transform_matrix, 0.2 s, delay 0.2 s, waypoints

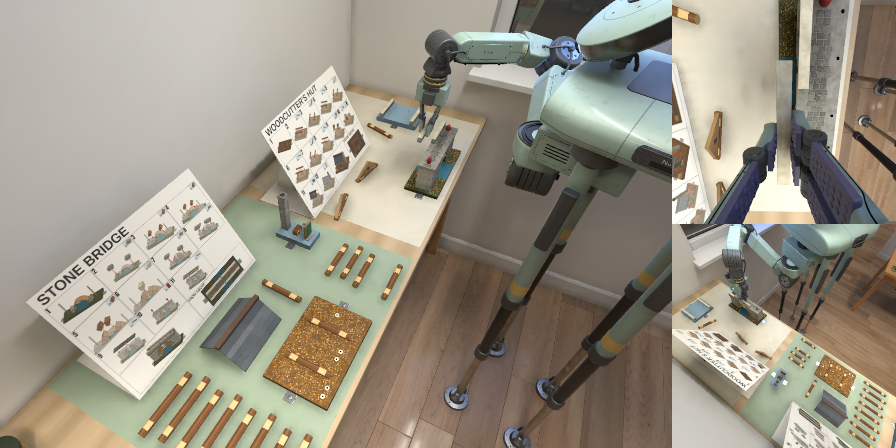R 564 -19 176, 1 -1 -100, -96 -28 -1, 12. Base. Camera 8 957 887, 48 -50 -72, -72 -69 0
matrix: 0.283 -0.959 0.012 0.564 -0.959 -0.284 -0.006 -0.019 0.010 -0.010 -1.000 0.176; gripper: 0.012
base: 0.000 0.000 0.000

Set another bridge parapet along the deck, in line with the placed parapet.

matrix: 0.288 -0.958 0.001 0.532 -0.958 -0.288 0.002 0.009 -0.001 -0.001 -1.000 0.146; gripper: 0.001
